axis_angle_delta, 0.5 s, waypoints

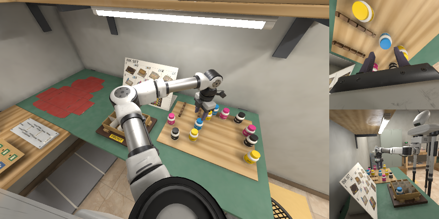R 721 -69 132, -1 1 -100, -82 -58 0, 54. Base. Head 14 46. Camera 248 19 623, 68 17 -72, 24 -97 0

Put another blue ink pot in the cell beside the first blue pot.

position: 0.0 -1.0 -1.0; rotation: -0.89 -0.45 -0.05 0.3
base: 0.0 0.0 0.0
